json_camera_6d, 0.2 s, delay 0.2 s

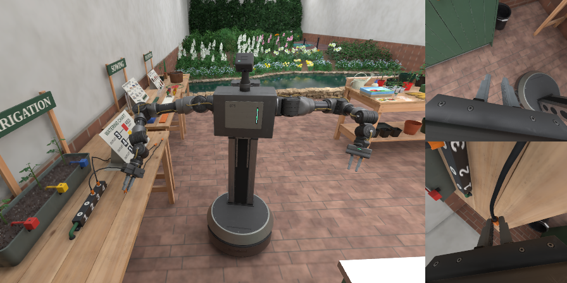R -444 242 1115, -25 91 -34, 61 42 67, 14. L 754 145 1169, -31 95 0, -80 -26 54, 24. Base. Camera 831, -3 -87 -48
{"right": {"position": [-0.444, 0.242, 1.115], "rotation": [-0.753, 0.043, 0.657, 0.609, 0.422, 0.671], "gripper": 0.014}, "left": {"position": [0.754, 0.145, 1.169], "rotation": [-0.508, -0.169, -0.845, -0.802, -0.265, 0.535], "gripper": 0.024}, "base": [0.000, 0.000, 0.000]}

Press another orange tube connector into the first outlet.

{"right": {"position": [-0.471, 0.246, 1.085], "rotation": [-0.870, -0.173, 0.463, 0.350, 0.446, 0.824], "gripper": 0.000}, "left": {"position": [0.754, 0.145, 1.169], "rotation": [-0.508, -0.169, -0.845, -0.802, -0.265, 0.535], "gripper": 0.024}, "base": [0.000, 0.000, 0.000]}
